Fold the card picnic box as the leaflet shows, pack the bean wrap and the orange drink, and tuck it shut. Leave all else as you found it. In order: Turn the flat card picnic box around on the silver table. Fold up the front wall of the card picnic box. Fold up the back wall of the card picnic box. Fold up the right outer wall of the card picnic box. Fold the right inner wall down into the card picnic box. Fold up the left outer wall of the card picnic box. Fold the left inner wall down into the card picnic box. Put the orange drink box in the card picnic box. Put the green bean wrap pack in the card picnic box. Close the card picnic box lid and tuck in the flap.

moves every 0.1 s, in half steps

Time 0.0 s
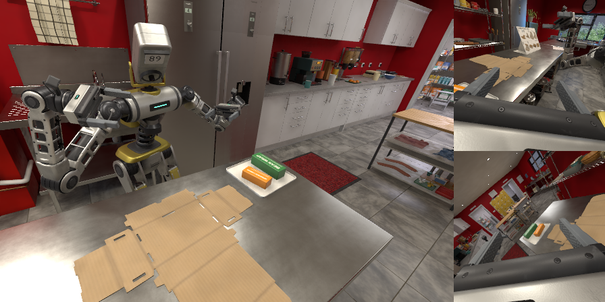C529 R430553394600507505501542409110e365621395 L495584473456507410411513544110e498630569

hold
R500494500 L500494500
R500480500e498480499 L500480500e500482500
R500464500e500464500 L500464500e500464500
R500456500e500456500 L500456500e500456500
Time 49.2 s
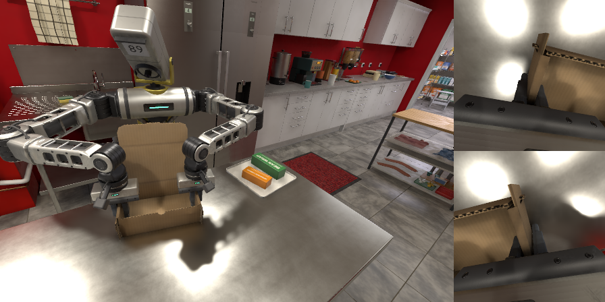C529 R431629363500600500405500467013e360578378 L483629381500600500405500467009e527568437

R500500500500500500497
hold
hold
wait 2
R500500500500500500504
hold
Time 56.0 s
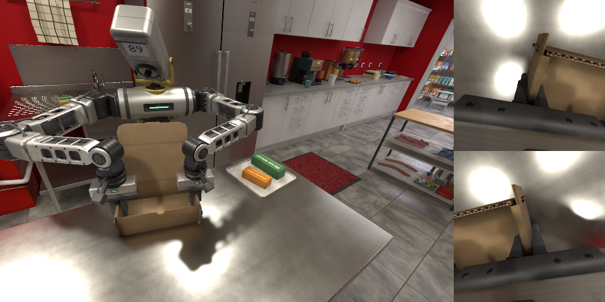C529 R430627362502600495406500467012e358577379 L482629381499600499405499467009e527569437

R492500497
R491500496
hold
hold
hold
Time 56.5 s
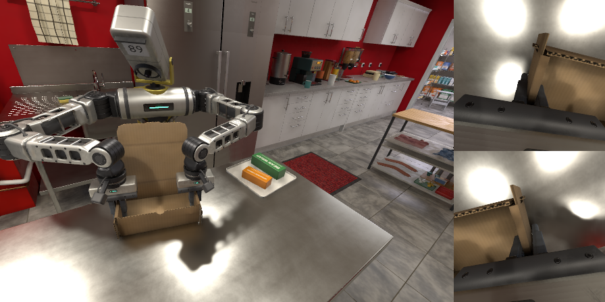C529 R430627362500600495406499467012e358577378 L482629381499600499405499468009e527569437

hold
hold
R497506498
R497512498
R498514499
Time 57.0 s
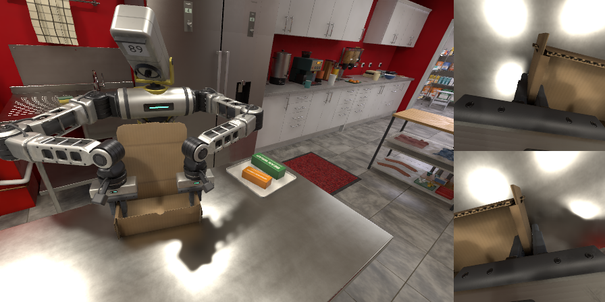C529 R430628362500600495406499467012e359577378 L482629381500600500405500467009e527568437

R498512499
R501508503506502502500
R503504507512502501500
R503502507
hold
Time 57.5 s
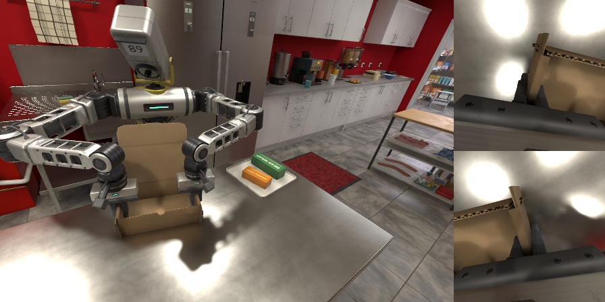C529 R430629363500600499405500468011e359578378 L482629381501600500405500468009e527568437

hold
hold
R500500500500500500540 L500500500500500500540
R500500500500500500540 L500500500500500500540
R500500500500500500540 L500500500500500500534
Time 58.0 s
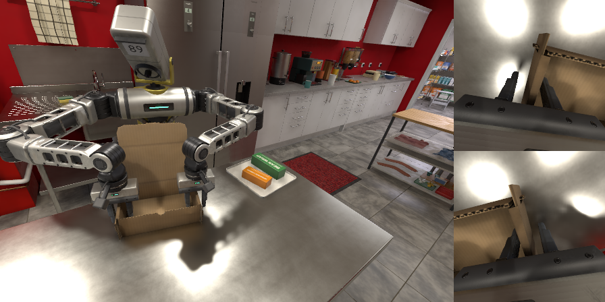C529 R430629363500600500405500468035e360578378 L483629381501600500405501468042e527568437

R500500500500500500510
hold
R500468500
R500416500
R489394495499500502500 L500466500
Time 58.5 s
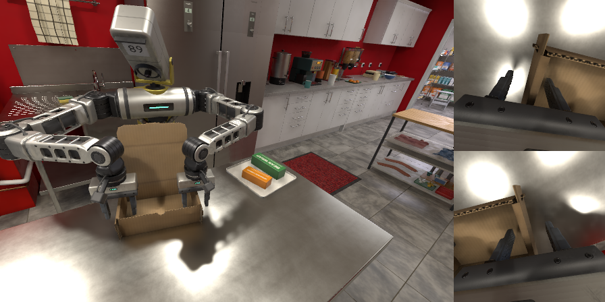C529 R430621363500600500405500468060e360575378 L483629381501600500405500468060e527568437

R466408489498498506500 L500416500
R457448486499498509500e478458507 L508388503498498499500
R465492488e481472507 L522396507495494497500
R480522494499500504500 L556430521489486495500
R494532498 L592468535482478491500
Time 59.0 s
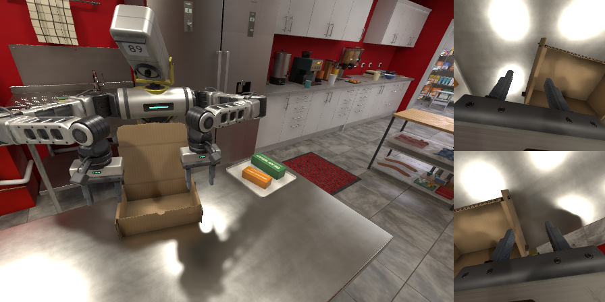C529 R423610360496600498406495467060e356567379 L486607382502600497406501465060e531557442

R500526500 L613490551477472487500
R500518500 L611498564477472487500
R501496498501500498500 L604500574480472487500
R501460496499500494500 L596498583483472486500
R497444491493498481500 L588496592484474487500
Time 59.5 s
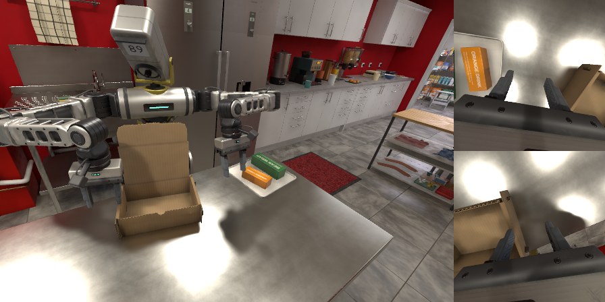C529 R422609360498600498406498467060e355567380 L516605400518596478420501440060e549559471

R492462487488496463500 L579496601486474488500
R485486490485496451500 L571496605486476488500
R481492497484496448500 L566498609488476489500
R485490504488496461500 L548498583493482493500
R493494503493498481500 L522500539
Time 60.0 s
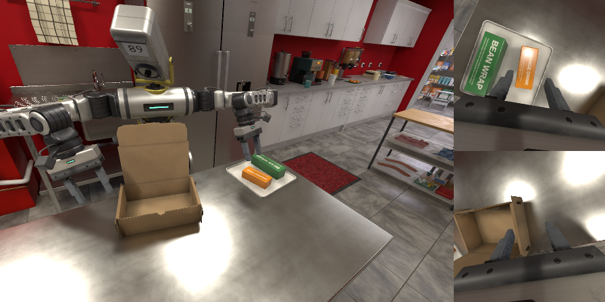C529 R419603359535593487412528462060e334571390 L534604427532591472434500425060e553565503

L506502506501498498500
hold
L500500500500500500508
L504522491500498500500
R500500500 L511560476500494500500e502506482
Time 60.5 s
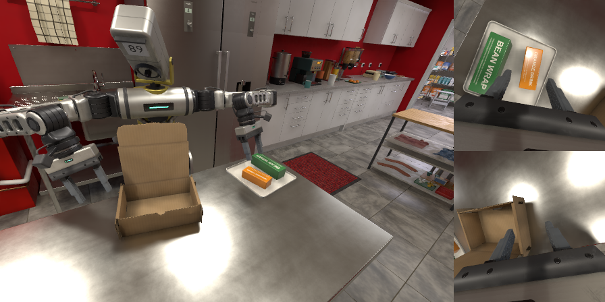C529 R419603358537592486413530461060e333571391 L535605427533590472435500424068e553566504

L514576476502494501500e502508482
L513568484
L511556491
L511554491
R500500500 L510540492
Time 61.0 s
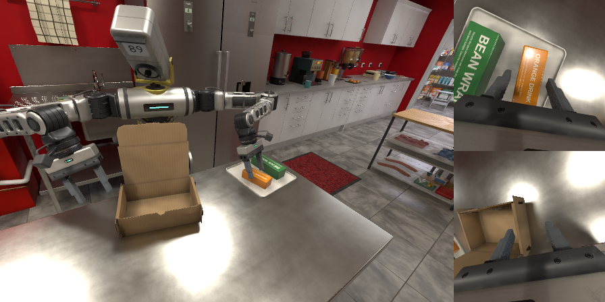C529 R419603358537592487413530462060e333571391 L539623423533591474437500422068e554569501

L504518498
hold
hold
L500500500500500500468
hold
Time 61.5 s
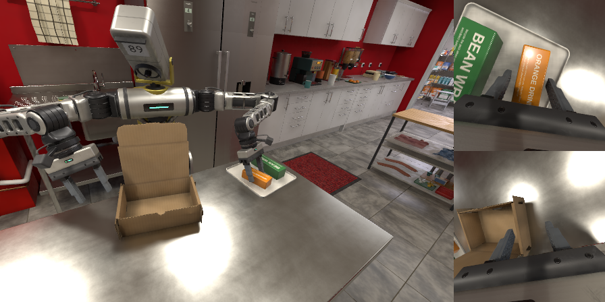C529 R419603358537592487413530462060e333571391 L539625422533591474437500422054e554570501

hold
hold
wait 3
L500468500
L500418500
L496388492498504499500
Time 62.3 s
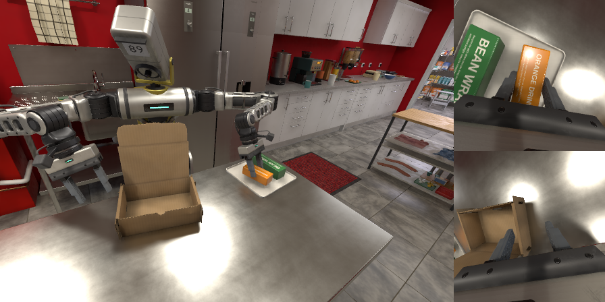C529 R419603358537592487413530462060e333571391 L539621422533591474437500422048e554568501

L487392484501510498500
L470420463501524498500e498464460
L452452439502542497500e498468446
L436478423502554497500e493472431
L425492418504560498500
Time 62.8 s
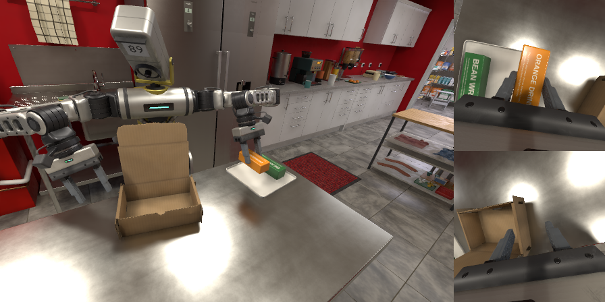C529 R419603358537592487413530462060e333571391 L529600411526591467418503443048e553560489

L419496419503564499500
L414498423502564501500
L411498428501564503500
L410498433502564504500
L406498439504564505500
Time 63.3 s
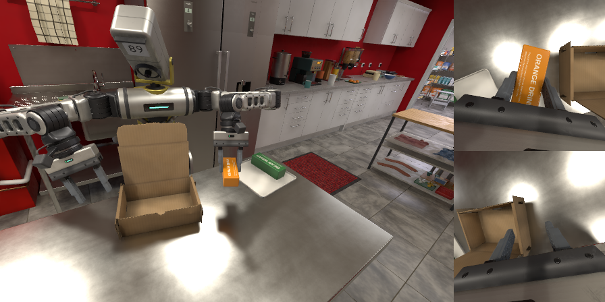C529 R419603358537592487413530462060e333571391 L507599391503592461400503498048e548558469

L402498444503564507500e467496430
L401500450504564508500
L400498455504562508500
L396500462505562511500
L394500468504562512500
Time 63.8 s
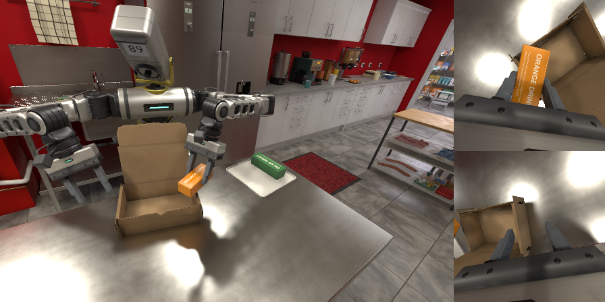C529 R419603358537592487413530462060e333571391 L480600378476593472416495553048e537559449

L392500474506562513500
L392500478508562513500
L390502482508562513500
L389502486507560514500
L418500493505544511500
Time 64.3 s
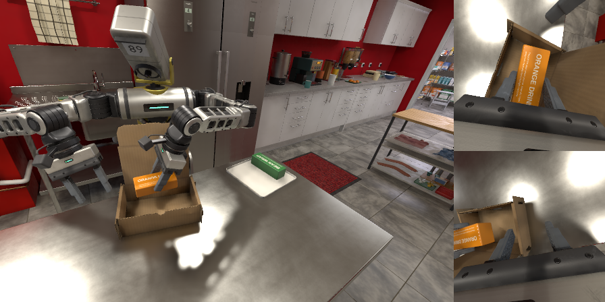C529 R419603358537592487413530462060e333571391 L451600372456590499459481589048e517565430

L462500499501522506500
hold
hold
hold
hold
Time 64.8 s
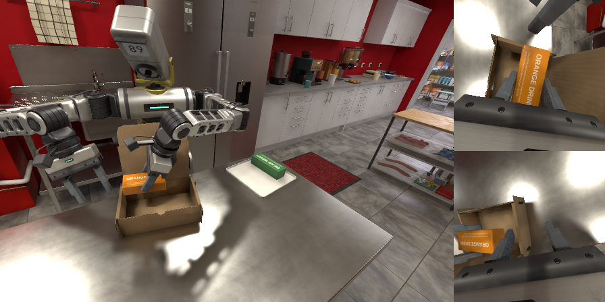C529 R419603358537592487413530462060e333571391 L446600372454588503469480593048e512566428

L498534506504500501500
L496568514506500502500
L495578518506500502500
L495564518506498502500
L494552516
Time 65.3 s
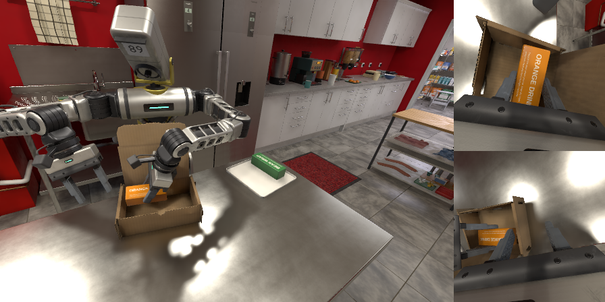C529 R419603358537592487413530462060e333571391 L445614375453588507468475592048e514573429

L497544512503500502500
L498536511503500502500
L499532509
L497518505
L499506502
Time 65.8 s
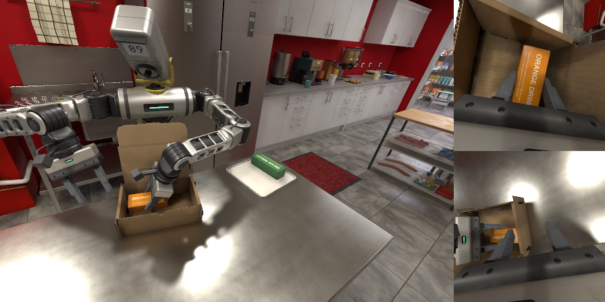C529 R419603358537592487413530462060e333571391 L444624378452587509468473591048e515579429

hold
hold
L500500500502500501514
L500500500502500501510
hold
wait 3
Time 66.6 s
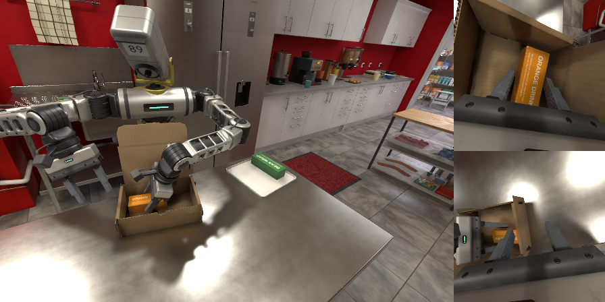C529 R419603358537592487413530462060e333571391 L444624378451587510469472591058e515579429

L503474492
L506428480
L517400475498498496500
L531406480497492493500
L559434491494478487500
